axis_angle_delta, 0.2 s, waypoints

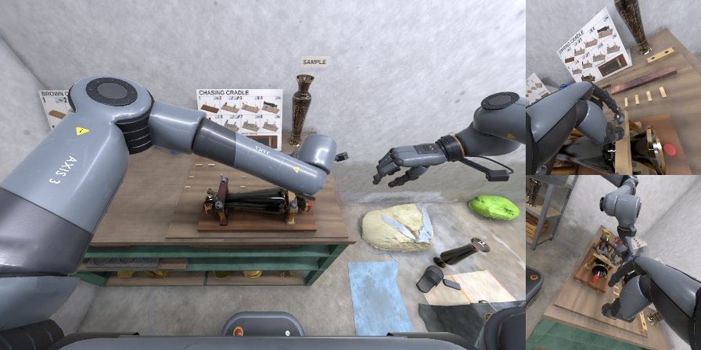R 463 -352 222, 5 24 -97, 17 95 24, 20, tips 17 21 124, 26 72 125, 6 44 75, -13 41 66. L 521 -92 164, 0 -1 -100, -92 -39 1, 15, tips 17 -25 123, 26 -70 125, 6 -44 74, -13 -40 66. Base. Head 0 47. Camera 130 0 603, 68 0 -73, 0 -100 0

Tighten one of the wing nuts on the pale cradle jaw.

right position: 0.0 0.0 0.0; gripper: 2.0; thumb: 0.1 0.0 0.0; index: 0.0 0.1 0.0; middle: 0.0 0.0 -0.1; ring: 0.0 0.0 -0.1
left position: 0.7 -0.2 2.3; rotation: 0.01 0.03 -1.00 7.1; gripper: 0.0; thumb: 0.0 -1.0 -0.2; index: -0.1 1.2 -0.2; middle: 0.0 0.0 -0.4; ring: 0.0 0.0 -0.4
base: 0.0 0.0 0.1
head: 0.7 -0.1
